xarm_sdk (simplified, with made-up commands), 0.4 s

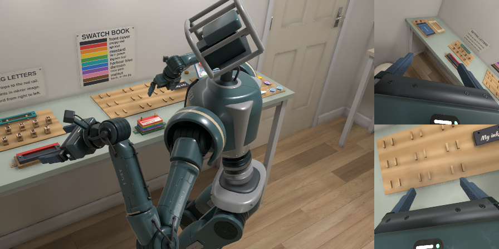R 405 -337 108, 43 -30 -85, -56 -83 1, 110. L 367 429 315, 88 0 -48, 9 -98 17, 110. Base. Camera -222 1080 934, 27 -79 -54, -93 -37 7
right.set_servo_cartesian([405.1, -337.0, 108.2, 179.6, -32.0, -34.1])
right.set_gripper_position(848)
left.set_servo_cartesian([366.9, 429.1, 314.6, 160.0, -59.6, 22.7])
left.set_gripper_position(850)
base.move(0.0, 0.0, 0.0)

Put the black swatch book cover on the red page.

right.set_servo_cartesian([412.2, -432.4, 108.0, 179.5, -32.9, -33.9])
left.set_servo_cartesian([366.9, 429.2, 314.5, 160.0, -59.6, 22.7])
base.move(-0.2, -0.2, 0.0)
